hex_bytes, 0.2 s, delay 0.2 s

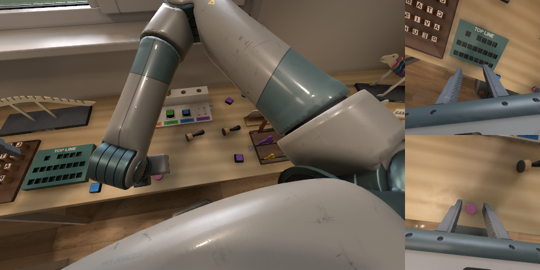R -155 501 175, -4 95 30, 99 0 15, 50. L -510 363 155, 1 100 1, 79 -1 62, 50. Base. Camera 548, 0 85 53, 100 0 0

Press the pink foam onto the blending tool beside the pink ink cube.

8008008008008008009B58008008008008008009C9800800800
